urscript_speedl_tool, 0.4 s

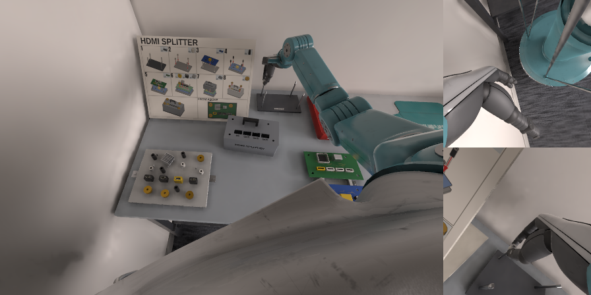R 185 484 650, -14 99 0, -2 0 100, 1, tips 16 36 124, 16 59 125, 6 45 62. L -203 834 -239, 31 70 -64, 28 -71 -65, 96, tips 15 12 123, 21 -106 124, 4 -106 125. Base. Head -26 57. Camera 1430, 0 84 54, 100 0 0

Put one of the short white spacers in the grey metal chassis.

speedl(in_tool([-0.012, 0.000, 0.081, 0.00, 0.00, 0.00]), a=5) # right
rq_move(255) # right
set_thumb([0.000, 0.000, 0.000]) # right
set_index([0.000, 0.000, 0.000]) # right
set_middle([0.000, 0.000, 0.000]) # right
speedl(in_tool([0.000, 0.000, 0.000, 0.00, 0.00, 0.00]), a=5) # left
rq_move(0) # left
set_thumb([0.000, 0.000, 0.000]) # left
set_index([0.000, 0.000, 0.000]) # left
set_middle([0.000, 0.000, 0.000]) # left
set_base([0.000, 0.000, 0.000])
set_head([0.00, 0.00])
